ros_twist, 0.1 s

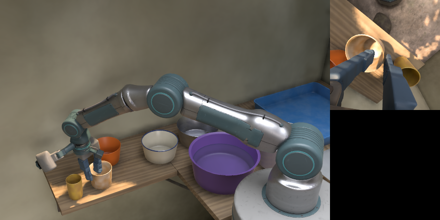R 185 702 871, 8 -8 -99, -84 53 -11, 28. Base. Camera -962 225 1906, 84 14 -52, 16 -99 0

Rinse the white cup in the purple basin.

twist: {linear: {x: 0.005, y: -0.005, z: -0.035}, angular: {x: 0.00, y: 0.00, z: 0.00}}
gripper: {position: 0.028}
cmd_vel: {linear: {x: 0.000, y: 0.000}, angular: {z: 0.00}}
